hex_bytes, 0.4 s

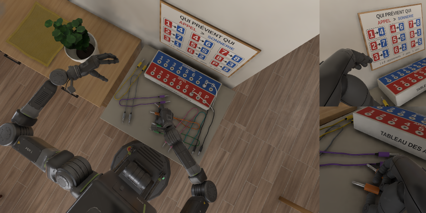R -12 1040 117, -48 87 13, 26 0 97, 11, tips 17 29 106, 17 65 108, 6 43 74, -10 40 66, -21 39 60. L -232 823 303, 71 71 1, -54 55 -63, 96, tips 15 12 123, 21 -106 124, 4 -106 125, -13 -107 122, -28 -104 102. Base. Camera 1050, 0 99 15, 100 0 0

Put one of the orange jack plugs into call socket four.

7D0796889800800800E21800800800800800800800800800800800800800800800800800800800800800000800800800800800800800800800800800800800800800800800800
